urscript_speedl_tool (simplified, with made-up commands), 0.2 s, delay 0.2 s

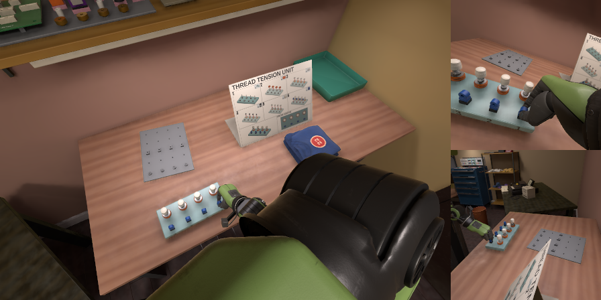R -22 785 265, -29 96 -1, -31 -8 95, 0, tips 16 38 124, 16 55 125, 7 45 63, -11 43 56. Base. Head -40 57. Camera 837, 0 84 54, 100 0 0

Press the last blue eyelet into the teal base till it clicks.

speedl(in_tool([0.010, 0.004, -0.036, 0.00, 0.00, 0.00]), a=5)
rq_move(255)
set_thumb([-0.002, -0.013, 0.008])
set_index([-0.002, 0.013, 0.008])
set_middle([0.001, -0.002, 0.005])
set_ring([0.000, 0.000, 0.000])
set_base([0.000, 0.000, 0.00])
set_head([0.00, 0.00])
